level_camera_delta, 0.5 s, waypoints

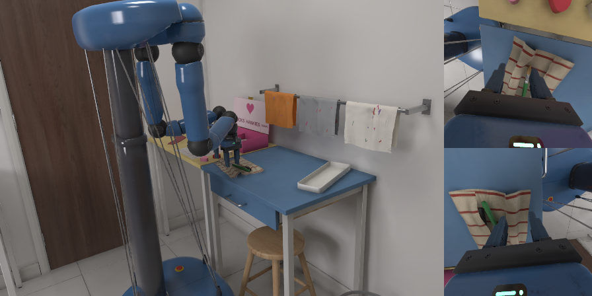R 9 583 1677, 0 100 0, -85 0 -53, 46. L -42 582 1819, -1 100 -1, 85 2 52, 52. Base. Camera 1431, -2 29 96, 100 7 0

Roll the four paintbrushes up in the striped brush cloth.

R501502501500504500503 L513504494500509500482 B500500500
